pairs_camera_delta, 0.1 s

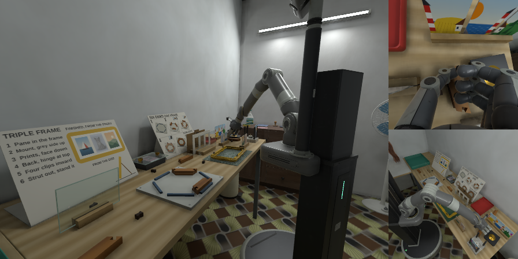R 314 61 1655, -35 76 54, 60 -26 76, 0, tips 0 0 176, 30 14 132, 0 14 133, -30 14 132. Base. Camera 361, 0 -99 -16

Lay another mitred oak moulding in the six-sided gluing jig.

position x=-1 y=+3 z=-9 rotation rx=-0.4 ry=-6.4 rz=-1.2 thumb thumb_x=+0 thumb_y=-2 thumb_z=+1 index index_x=+0 index_y=+0 index_z=+0 middle middle_x=+0 middle_y=+0 middle_z=+0 ring ring_x=+0 ring_y=+0 ring_z=+0
